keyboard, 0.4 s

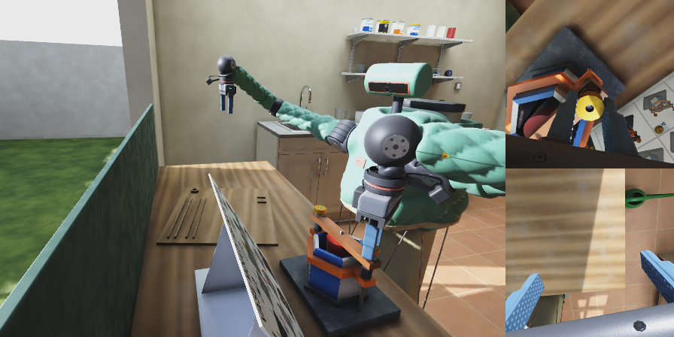R -125 169 1402, 0 100 0, -38 0 92, 110. L 237 306 452, 0 100 0, -63 0 -78, 27. Camera 1344, 1 32 95, 100 -3 0

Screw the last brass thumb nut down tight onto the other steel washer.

L> f1 s1 e17 x27
